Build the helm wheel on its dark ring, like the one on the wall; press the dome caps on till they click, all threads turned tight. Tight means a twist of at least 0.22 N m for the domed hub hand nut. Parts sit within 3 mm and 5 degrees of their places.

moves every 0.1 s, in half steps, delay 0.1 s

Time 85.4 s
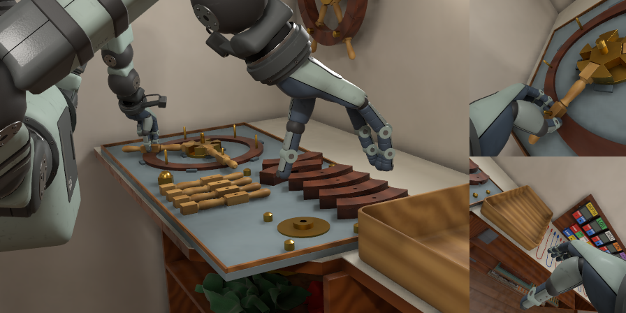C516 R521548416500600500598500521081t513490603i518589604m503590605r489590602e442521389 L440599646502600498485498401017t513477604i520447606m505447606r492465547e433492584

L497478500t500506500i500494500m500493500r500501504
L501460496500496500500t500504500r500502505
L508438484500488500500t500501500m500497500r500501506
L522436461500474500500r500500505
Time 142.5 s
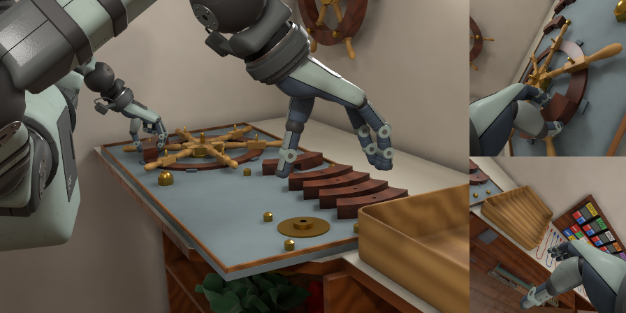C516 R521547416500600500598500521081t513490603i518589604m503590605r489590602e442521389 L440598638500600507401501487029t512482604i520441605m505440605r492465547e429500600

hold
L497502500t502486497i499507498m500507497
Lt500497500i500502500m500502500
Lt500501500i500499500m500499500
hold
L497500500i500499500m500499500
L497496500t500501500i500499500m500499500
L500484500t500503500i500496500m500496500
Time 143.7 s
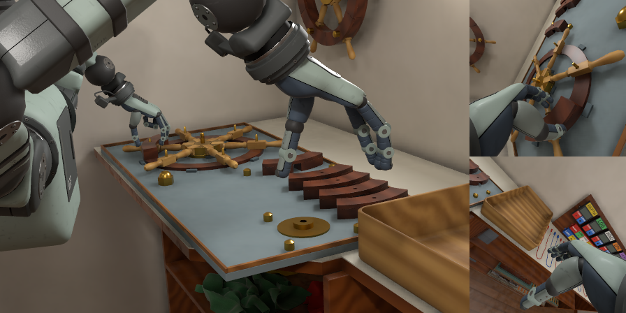C516 R521547416500600500598500521081t513490603i518589604m503590605r489590602e442521389 L444592637500600506400500491046t512490605i521432605m506432606r492466550e431496594

L600490456499536502500
L611500452496540502500i499500500r500500503
L611500452496540502500
L609500450497540500500e549520479
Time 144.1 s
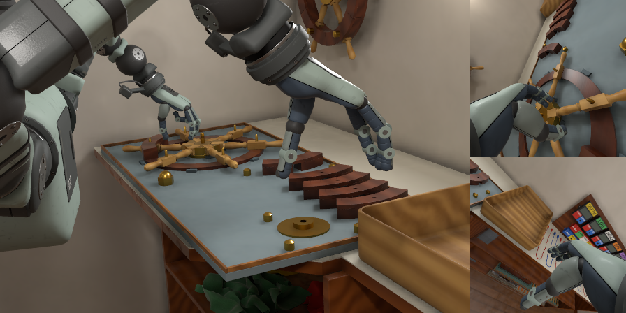C516 R521548416500600500598500521081t513490603i518589604m503590605r489590602e442521389 L465590627499600504402499517047t513490605i520431605m506431606r492467555e441497588

L608500449497540500500
L609500450497540500500
L609500450497540500500
L609500450498540499500
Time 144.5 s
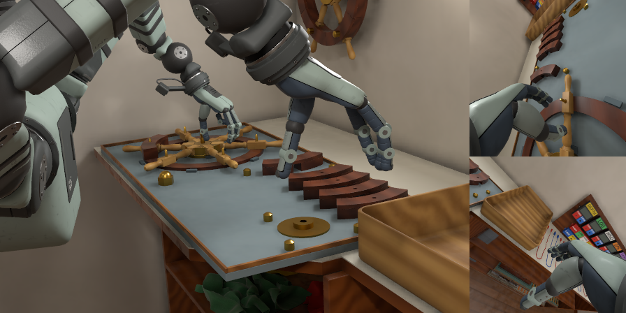C516 R521548416500600500598500521081t513490603i518589604m503590605r489590602e442521389 L489590617499600503411498545047t513490605i520431605m506431606r492467555e450503585

L609500450498540499500
L609500450497540500500
L607500454496538499500e529556537
L598502457497536497500e528566542
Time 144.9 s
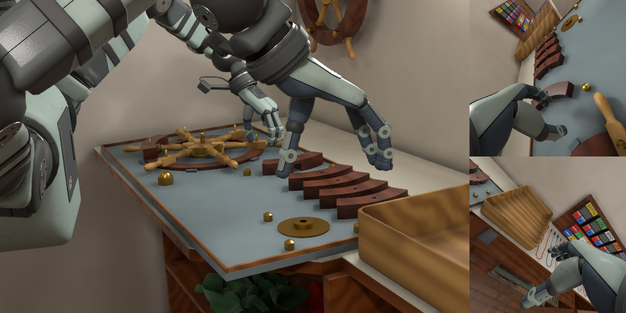C516 R521548416500600500598500521081t513490603i518589604m503590605r489590602e441521389 L512590606499600501428498569047t513490605i520431605m506431606r492467555e458512589

L585506464497530497500
L556514477498520499500
L527518489500510497500
L507512495
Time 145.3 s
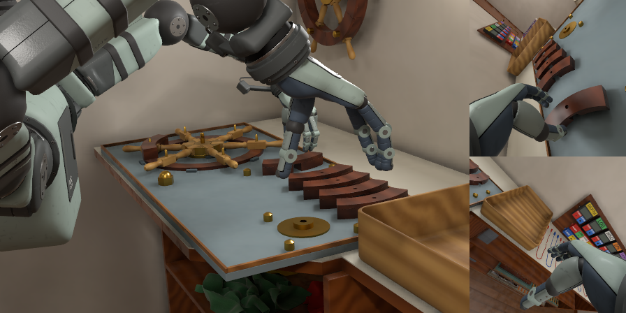C516 R521548416500600500598500521081t513490603i518589604m503590605r489590602e441521389 L528593600499600500442500582046t513490605i520431605m506431606r492467555e462525595

L500504497
hold
L497500500500500500500
hold
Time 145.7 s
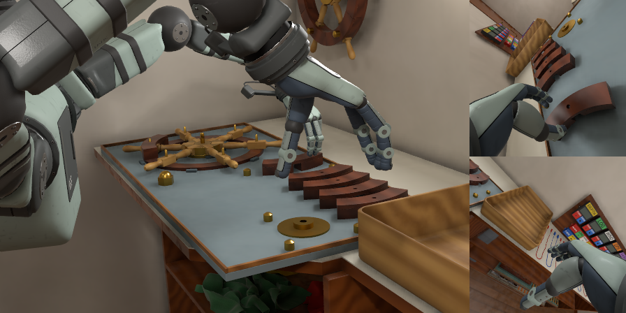C516 R521547416500600500598500521081t513490603i518589604m503590605r489590602e441521389 L529594600500600500443500582046t513490605i520431605m506431606r492467555e463526595

L497500500
L497506500
L497514500
L496522502
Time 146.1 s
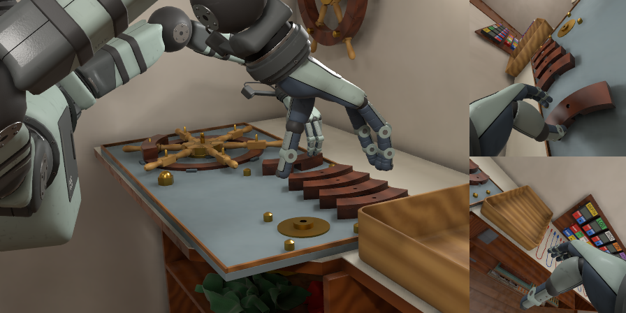C516 R521548416500600500598500521081t513490603i518589604m503590605r489590602e441521389 L529595600500600500443500582046t513490605i520431605m506431606r492467555e463526595

L496526502
L497524500
L498518499
L497510500
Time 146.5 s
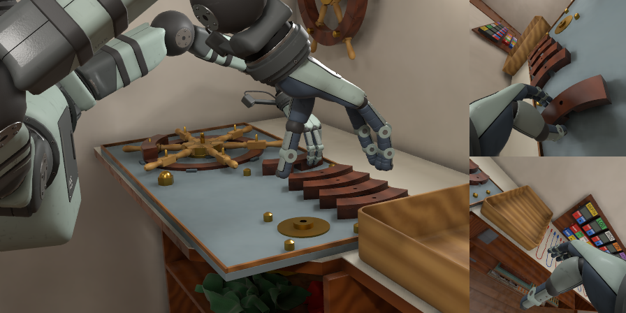C516 R521548416500600500598500521081t513490603i518589604m503590605r489590602e441521389 L529600600500600500443500582046t513490605i520431605m506431606r492467555e464529595

hold
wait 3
Lt500498500i500502500m500502500
Lt500495500i500505500m500506500
hold
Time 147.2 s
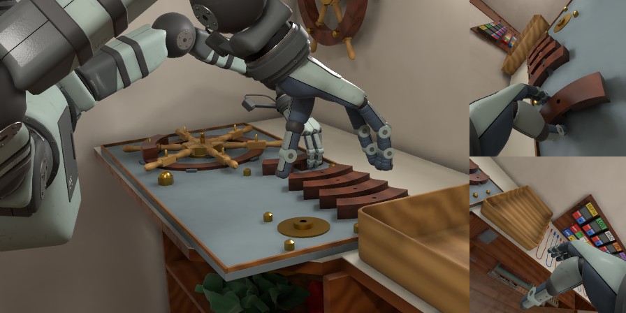C516 R521548416500600500598500521081t513490603i518589604m503590605r489590602e441521389 L529601600500600500443500582045t513490605i520432605m506432606r492467555e464529595

Lt500495500i500505500m500506500
Lt500496500i500505500m500506500
Lt500496500i500505500m500506500
Lt500496500i500505500m500506500
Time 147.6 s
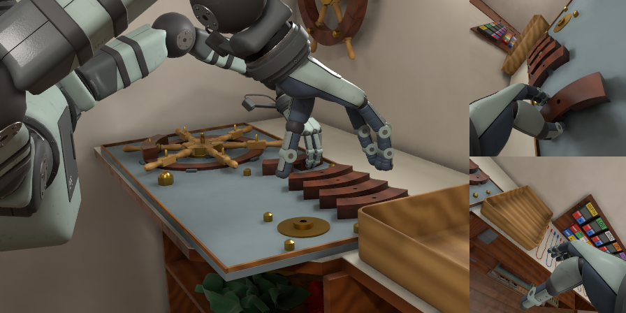C516 R521548416500600500598500521081t513490603i518589604m503590605r489590602e441521389 L529601600500600500443500582033t513484605i520439605m506439606r492467555e464529595

Lt500501500i500505500m500500499
Li500506500
Lt500491498i500503499m499505498r500500499
Lt501482496i499505498m499509497r500500498
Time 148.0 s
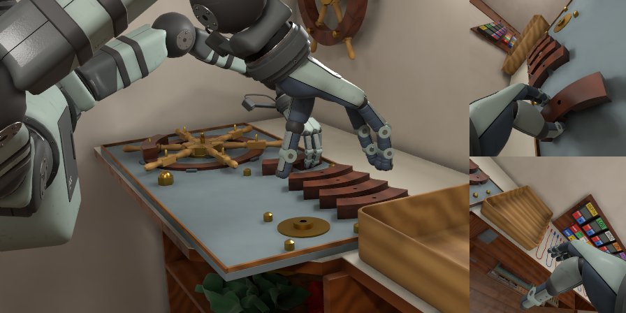C516 R521548416500600500598500521081t513490603i518589604m503590605r489590602e441521389 L529601600500600500443500582032t513486605i520443606m506440605r492467555e464529595

Lt502476494i499507497m499511497r500500497
Li499509498
L498496499i499509498m500511497r500500498
L498490499t501480495r500500498
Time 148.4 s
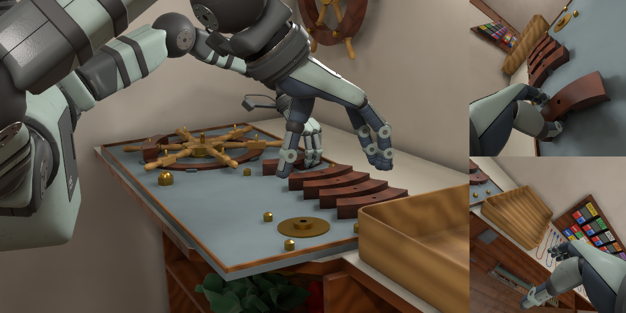C516 R521548416500600500598500521081t513490603i518589604m503590605r489590602e441521389 L529601600500600500443500582029t513483604i520442605m505442605r492466553e464529595

L497478500r500500498
L494464501
L483442504r500500498
L467428511499500502500
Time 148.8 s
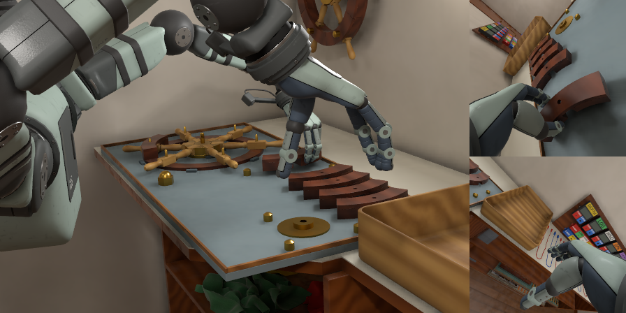C516 R521548416500600500598500521081t513490603i518589604m503590605r489590602e441521389 L528596600500600500443500582029t513483604i519442605m505442605r492466551e462525595

L434442526499500504500e457446511
L401470540498500506500t501479495r500499498e443440515
L383488546496500505500e439446517
L382494547496500505500e445458516
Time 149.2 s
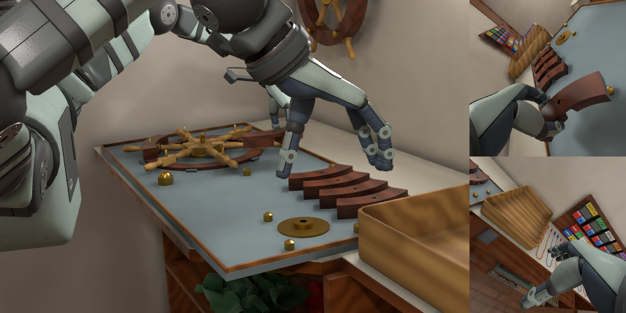C516 R521548416500600500598500521081t513490603i518589604m503590605r489590602e441521389 L513586606498600498443500582029t513483604i519442605m505442605r492466548e451512597

L394504542498500506500e451472519
L412514533498500506500m500511496r500499499e462484518
L445526519
L477530509
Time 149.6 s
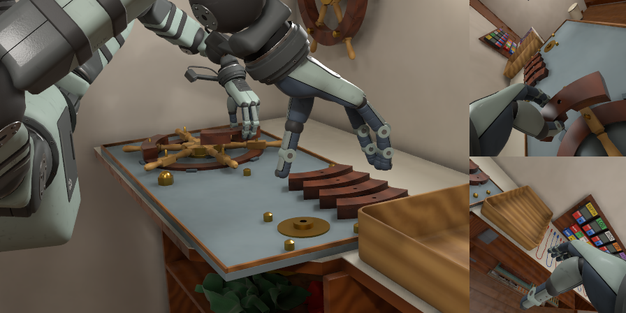C516 R521547416500600500598500521081t513490603i518589604m503590605r489590602e442521389 L493588614495600496443500582029t513483605i519442605m506442605r492465547e443508600

L496520502
hold
L498498499
hold
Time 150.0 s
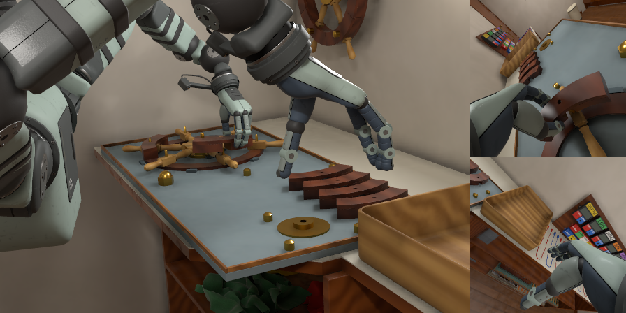C516 R521548416500600500598500521081t513490603i518589604m503590605r489590602e442521389 L492591614494600496443500582029t513483605i519442605m506442605r492465547e444509601

hold
hold
L500502500498500499500
L500506500497502497500
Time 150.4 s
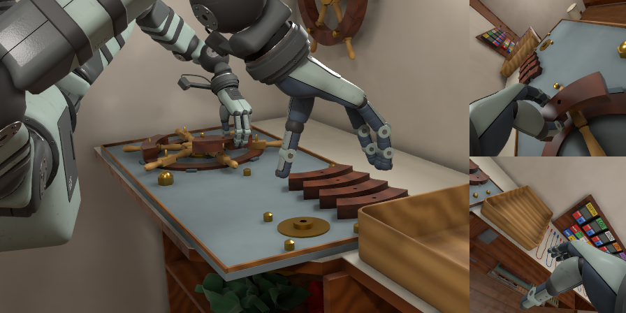C516 R521547416500600500598500521081t513490603i518589604m503590605r489590602e442521389 L492591614495600496443500582029t513483605i519442605m506442605r492465547e444509601

L498508499498504496500
L497510500498504499500
L499508502
L498506506499500502500
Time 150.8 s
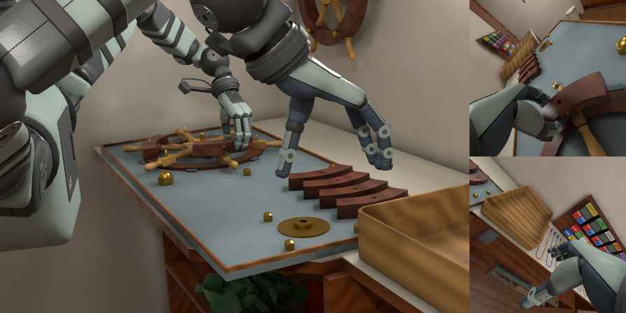C516 R521547416500600500598500521081t513490603i518589604m503590605r489590602e442521389 L492593614496600495445502583029t513483605i519442605m506442605r492465547e445511602

L498504509497500503500
L496504507
L497506503
L496504499
